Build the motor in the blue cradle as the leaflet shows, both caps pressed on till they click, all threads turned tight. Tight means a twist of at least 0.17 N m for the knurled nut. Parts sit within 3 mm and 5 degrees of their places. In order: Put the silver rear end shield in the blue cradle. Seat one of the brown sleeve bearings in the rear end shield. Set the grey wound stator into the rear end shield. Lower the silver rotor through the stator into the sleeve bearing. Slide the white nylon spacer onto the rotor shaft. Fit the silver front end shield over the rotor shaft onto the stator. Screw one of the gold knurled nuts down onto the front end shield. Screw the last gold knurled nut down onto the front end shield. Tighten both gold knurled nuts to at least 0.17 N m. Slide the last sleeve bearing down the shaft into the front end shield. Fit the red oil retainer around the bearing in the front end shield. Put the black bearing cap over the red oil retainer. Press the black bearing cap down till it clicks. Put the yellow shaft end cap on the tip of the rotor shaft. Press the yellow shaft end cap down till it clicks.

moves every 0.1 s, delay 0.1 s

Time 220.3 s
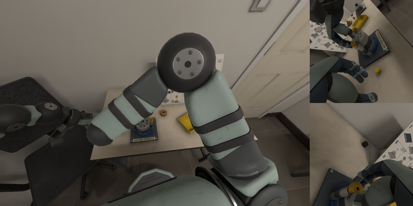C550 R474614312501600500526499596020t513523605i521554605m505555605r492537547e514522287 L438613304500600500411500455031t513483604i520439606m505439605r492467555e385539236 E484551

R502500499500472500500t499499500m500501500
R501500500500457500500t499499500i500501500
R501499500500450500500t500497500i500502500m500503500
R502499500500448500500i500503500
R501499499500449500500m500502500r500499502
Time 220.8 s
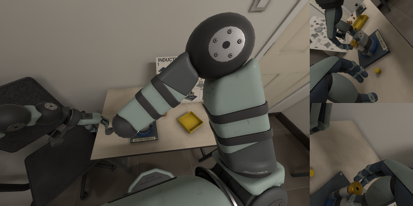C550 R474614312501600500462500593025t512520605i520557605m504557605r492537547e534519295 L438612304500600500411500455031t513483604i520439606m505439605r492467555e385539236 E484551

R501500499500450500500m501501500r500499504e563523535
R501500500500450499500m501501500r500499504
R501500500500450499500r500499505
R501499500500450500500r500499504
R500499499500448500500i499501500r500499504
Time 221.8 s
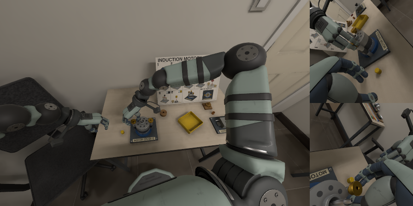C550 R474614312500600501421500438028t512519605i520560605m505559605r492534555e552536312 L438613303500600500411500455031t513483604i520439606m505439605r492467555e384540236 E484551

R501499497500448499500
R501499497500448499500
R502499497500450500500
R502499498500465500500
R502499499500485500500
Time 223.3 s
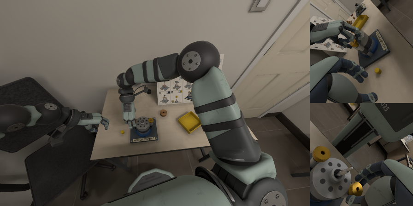C550 R474614312500600500507500400028t512519605i520560605m505559605r492534555e526532305 L438613303500600500411500455031t513483604i520439606m505439605r492467555e385540236 E484551

Rt500506500i500496500m500495500
Ri500495500
Rt500501500i500495500m500495500
Ri500495500m500495500
Ri500495500m500499500
Rt500504499i500499500m500499499
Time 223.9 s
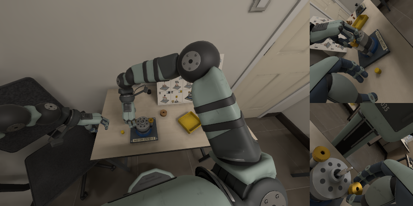C550 R474614312500600500507500400021t512520605i520553606m505554606r492534555e526532305 L438613304500600500411500455031t513483604i520439606m505439605r492467555e385540236 E484551

Rt501510498i500499499m500498499r500500499
R501500500500502500500t501512497i500498498m500496498r500500497
R501500499500518500500t501510498
R501499499500538500500i499496499
R501499499500550501500r500500498e555511521
R501499499500553501500r500500498
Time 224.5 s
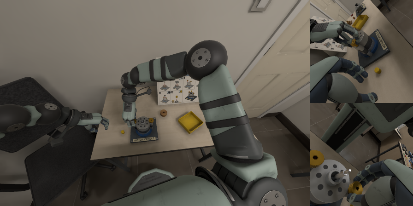C550 R474614312501600500472501404019t512522605i520554605m505554605r492534552e541534310 L438613303500600500411500455031t513483604i520439606m505439605r492467555e385540236 E484551

R500499500500554500500
R499500499500554500500t502510498m500495499r500500498
R500499499500554501500i499495499r500500498
R501499500500554501500t502511497m500495498r500500498
R501500500500553501500t503512497m500494498r500501498
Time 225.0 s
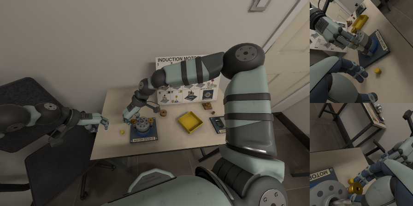C550 R474614312500600500405500470019t512523605i520554605m505554606r492534549e561535311 L438612303500600500411500455031t513483604i520439606m505439605r492467555e384539236 E484551

R501500499501554500500e493486491
R501499499501552500500i499494498m500493497
R501499499500550501500r499501499
R501499499500550501500
R500499499500550500500
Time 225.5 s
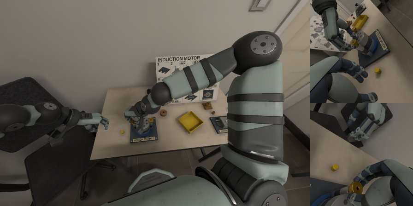C550 R474614312500600500419500559019t512523604i520554605m506554605r491536547e548524303 L438612303500600500411500455031t513483604i520439606m505439605r492467555e385539236 E484551

R500499499500550500500
R501499499501552500500e436492468
R501499499501554500500
R501500499500554500500
R501499499500545500500e462515489
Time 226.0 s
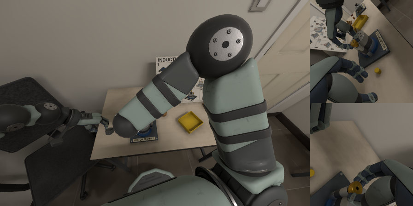C550 R475615312500600500499500600019t513523605i520554605m506554605r491536547e518521288 L438612304500600500411500455031t513483604i520439606m505439605r492467555e385539236 E484551

R501499499500525500500
hold
hold
hold
R501499499500498500500t501506499i500497499m500496499
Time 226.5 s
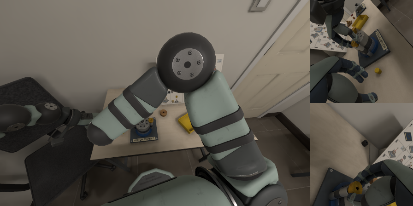C550 R474615312500600500530500595019t513523605i520554605m506554605r491536547e513524288 L438613304500600500411500455031t513483604i520439606m505439605r492467555e385539236 E484551

R501499499500495500500t500501500i500499500m500499500e502496496
R501499499500492500500t500499500i500501500m500501500e503492492
R501499499501487500500
R501499499500472500500t500499500i500501500m500501500
R501500499500457500500i500501500m500501500
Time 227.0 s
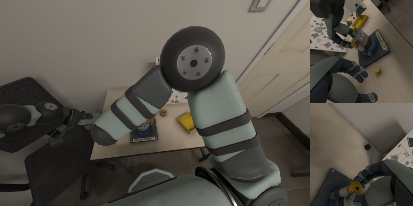C550 R474615313501600501514499599022t513521605i520556605m506556606r491536547e518520287 L438613304500600500411500455031t513483604i520439606m505439605r492467555e385539236 E484551

R501500499500449500500t500497500i500503500m500503500
R502499499500448500500m500504499
R502499499500449500500
R501500500500450500500r500499504e559515528
R501500500500450499500r501498505
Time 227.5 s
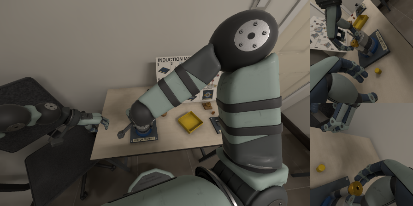C550 R474615312500600500431500573028t513518605i520559605m506560605r491536547e546521300 L438613304500600500411500455031t513483604i520439606m505439605r492467555e385540236 E484551

R500499499500450499500r501498506
R500499499500449500500t500501500i500501500r500499504
R500500500500448500500r500500503
R500500500500447500500r500500502
R500500499500447500500
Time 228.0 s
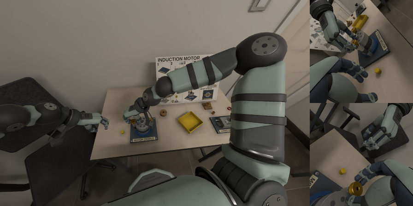C550 R474614312501600500401501490028t513519605i520560605m506560605r492534554e558531308 L438612304500600500411500455031t513483604i520439606m505439605r492467555e384539236 E484551

R500499498500446500500r500500501
R502499498501448500500
R502500498500448500500
R502500498500447500500
R502500498500447499500
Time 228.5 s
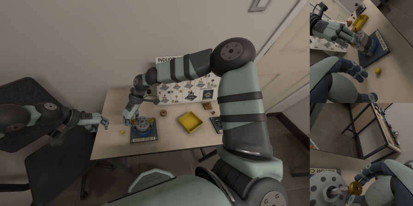C550 R474614312500600500451500413028t513519605i520560605m506560605r492534555e540533309 L438612303500600500411500455031t513483604i520439606m505439605r492467555e384539236 E484551

R502499498500449499500
R502498499500464500500
hold
R503500499500497500500
R503500499
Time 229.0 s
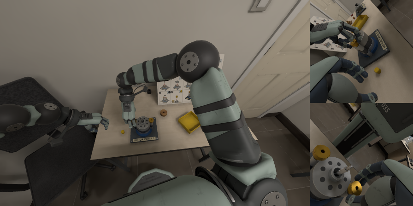C550 R475614312500600500509500400028t513519605i520560605m506560605r492534555e526532304 L438612304501600500411501455031t513483604i520439606m505439605r492467555e385539236 E484551

hold
hold
hold
hold
R502500499
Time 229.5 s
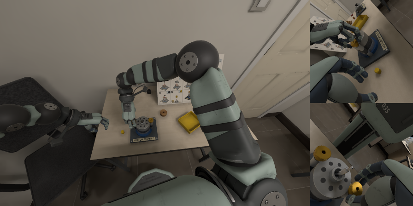C550 R475614312500600500510500400028t513519605i520560605m506560605r492534555e525532304 L438612303500600500411500455031t513483604i520439606m505439605r492467555e385539236 E484551

hold
R502499499
Rt500502500i500499500
Rt500505500i500495500m500496501
Rt500506500
Rt500501500i500495500m500495500
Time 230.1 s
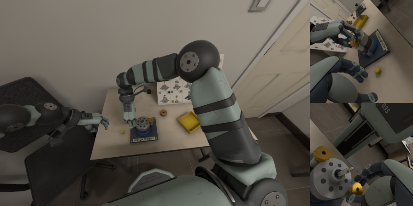C550 R475614312500600500509500400023t513521605i520556605m506558606r492534555e525532304 L438612303500600500411500455031t513483604i520439606m505439605r492467555e385539236 E484551

Ri500494500m500494500
Rm500494500
Rt500503500i500498500m500499500
Rt500508498i499499499m499499498
R501500500t501513497i499497499m499497498r500500498
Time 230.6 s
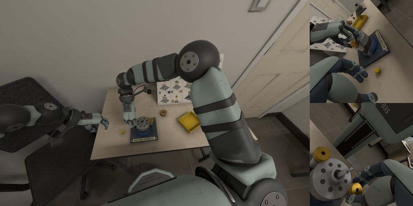C550 R475614312500600500509500400020t513521605i520553606m506554606r492534555e525532304 L438612304500600500411500455031t513483604i520439606m505439605r492467555e385539236 E484551

Rt501515496i499495498m499494497
Rt501513497i499494498m500494498r500500497
Ri499493498
Ri499494498m500494498r500500498
Rr500500498
R501500499500514500500e516505511
R500500499500535500500r500500498
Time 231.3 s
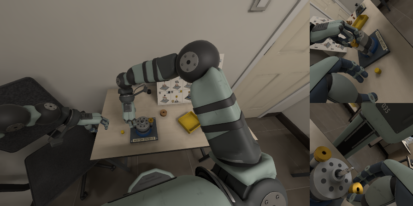C550 R475614312500600500508500400018t513522605i520552605m505554605r492534551e527532305 L438612303500600500411500455031t513483604i520439606m505439605r492467555e385539236 E484551

R501500500500550501500
R500500500500554501500r500501498
R500499500500554500500
R499500500500554500500
R500500500500555501500r500501498e539504500
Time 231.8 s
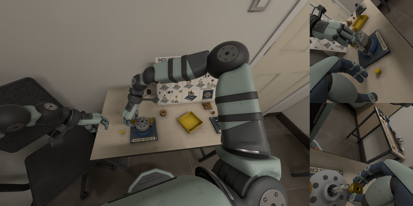C550 R474614312501600500428501431018t513523605i520553605m505554605r492535548e553535312 L438613303500600500411500455031t513483604i520439606m505439605r492467555e384540236 E484551

R500499501500555501500
R501500501500555501500
R501500500501555500500
R501499500501553500500e482481489
R501500500500551501500
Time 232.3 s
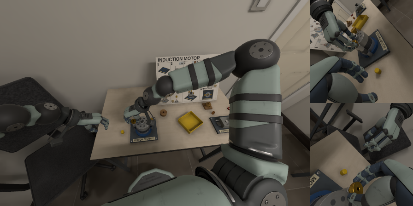C550 R474614312501600500403501522018t512523605i520553605m505555605r492536547e558530308 L438612304500600500411500455031t513483604i520439606m505439605r492467555e384539236 E484551

R502500500500550501500
R502499499500550501500
R502499499500550500500
R502500499500552500500
R502500499500554500500
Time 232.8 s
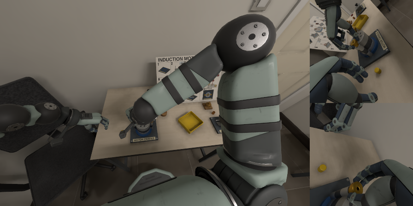C550 R474614312500600500457500590018t513524605i520554605m505555606r492536547e530519293 L438612304500600500411500455031t513483604i520439606m505439605r492467555e385539236 E484551

R502500499500555500500e447509477
R503500499500549501500e460516490
R503500499500529501500
R503500498500510500500
hold
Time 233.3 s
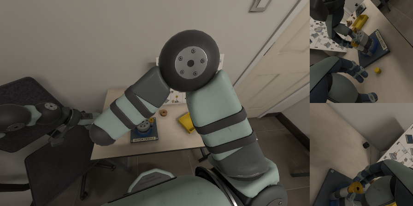C550 R475615312500600501530499595018t513523605i520553605m505555605r492536547e514523287 L438613304500600500411500455031t513483604i520439606m505439605r492467555e385539236 E484551

hold
R502500499499498500500t499507498i499495499m500496499
R502500499499495500500t500502500i500499500m500499500e502497498
R502500499500492500500t500499500i500501500m500501500e504493494
R502500499500486500500
